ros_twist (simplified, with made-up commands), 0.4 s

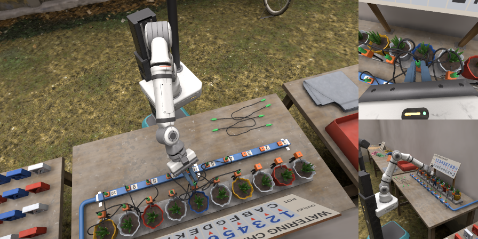R 652 -242 177, 70 2 -72, 3 -100 0, 11. Base. Camera 802 -364 969, -45 26 -85, 56 83 -5

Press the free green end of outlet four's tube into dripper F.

twist: {linear: {x: -0.001, y: 0.001, z: -0.004}, angular: {x: 0.00, y: 0.00, z: 0.00}}
gripper: {position: 0.000}
cmd_vel: {linear: {x: 0.000, y: 0.000}, angular: {z: 0.000}}
